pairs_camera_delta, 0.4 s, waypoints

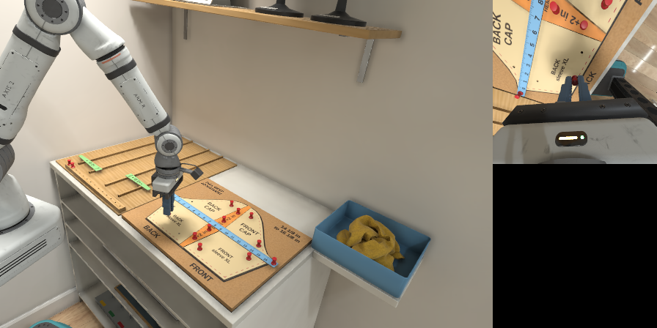R -232 134 965, -11 88 46, -19 43 -88, 12. Base. Camera 665, 10 -89 -45

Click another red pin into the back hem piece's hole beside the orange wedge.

position x=+37 y=+37 z=-11 rotation rx=-0.2 ry=+0.1 rz=-0.2 grip=-12 | base forward=+0 left=+0 turn_left=+0.0
